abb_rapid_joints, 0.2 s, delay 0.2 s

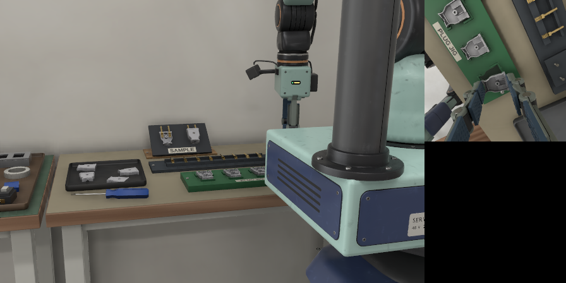R joints -7 28 -10 125 8 27 -84, 418 -15 911, 1 -2 -100, 97 -25 1, 39. Torso joints 408. Base. Camera -486 393 1179, 94 -24 -25, -25 -97 1
MoveAbsJ [-7.1,27.8,-9.8,125.3,8.0,27.2,-84.4], vmax, fine, tool0;
g_MoveTo 39.2;
Set_torso [408.0];
Set_base [0.0,0.0,0.0];

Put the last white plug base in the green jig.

MoveAbsJ [-4.1,27.7,-5.7,126.2,5.1,25.8,-93.9], vmax, fine, tool0;
g_MoveTo 29.5;
